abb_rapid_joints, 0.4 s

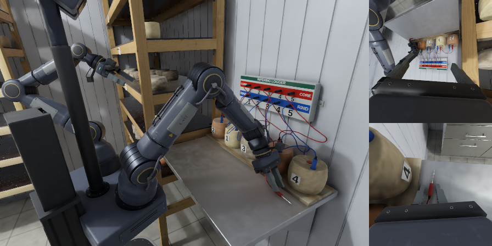R joints 12 33 -18 95 -59 50 -65, 426 -531 915, -11 -56 -82, -98 20 0, 26. L joints -31 -39 8 113 4 64 -17, 230 103 1292, 52 -63 -58, 77 64 0, 110. Torso joints 519. Base. Camera -213 -681 1404, 67 65 -36, 68 -73 -5
T_ROB_R: MoveAbsJ [12.3,33.3,-17.8,94.6,-58.5,50.2,-64.9], vmax, fine, tool0;
T_ROB_R: g_MoveTo 25.8;
T_ROB_L: MoveAbsJ [-31.0,-38.8,8.5,113.4,4.0,64.2,-17.1], vmax, fine, tool0;
T_ROB_L: g_MoveTo 110.0;
Set_torso [518.8];
Set_base [0.0,0.0,0.0];

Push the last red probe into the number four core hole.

T_ROB_R: MoveAbsJ [12.9,35.6,-18.4,95.1,-59.9,47.7,-62.7], vmax, fine, tool0;
